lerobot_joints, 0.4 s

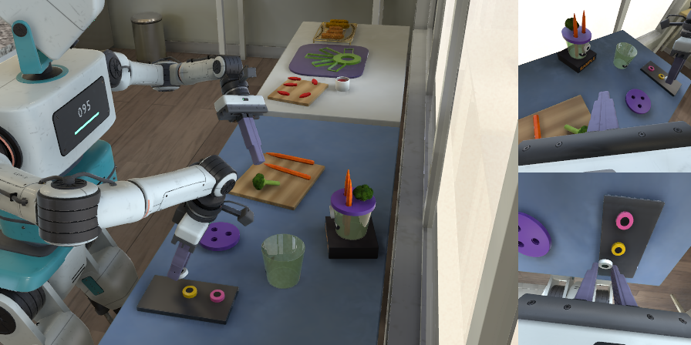R joints 99 26 -109 96 -63 84 -115, 363 -105 55, -39 -1 -92, -2 -100 2, 28. L joints 11 66 -3 124 90 -64 4, 454 224 141, 45 -60 -66, -57 -76 30, 0. Torso joints 313. Base. Camera 779 -937 841, -23 82 -52, 97 25 -3
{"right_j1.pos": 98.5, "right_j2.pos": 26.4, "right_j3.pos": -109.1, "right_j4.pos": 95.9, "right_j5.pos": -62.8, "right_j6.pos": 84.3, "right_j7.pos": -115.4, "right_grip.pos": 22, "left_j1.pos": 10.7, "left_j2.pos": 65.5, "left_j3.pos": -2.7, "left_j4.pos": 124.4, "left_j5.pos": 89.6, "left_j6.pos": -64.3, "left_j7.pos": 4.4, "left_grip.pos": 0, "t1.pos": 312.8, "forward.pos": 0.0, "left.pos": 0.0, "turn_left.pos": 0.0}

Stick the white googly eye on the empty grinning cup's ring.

{"right_j1.pos": 103.4, "right_j2.pos": 25.5, "right_j3.pos": -110.5, "right_j4.pos": 105.9, "right_j5.pos": -75.3, "right_j6.pos": 75.4, "right_j7.pos": -102.3, "right_grip.pos": 17, "left_j1.pos": 41.3, "left_j2.pos": 51.4, "left_j3.pos": -25.3, "left_j4.pos": 115.0, "left_j5.pos": 81.7, "left_j6.pos": -82.3, "left_j7.pos": -0.3, "left_grip.pos": 0, "t1.pos": 312.8, "forward.pos": -0.1, "left.pos": 0.0, "turn_left.pos": 0.0}
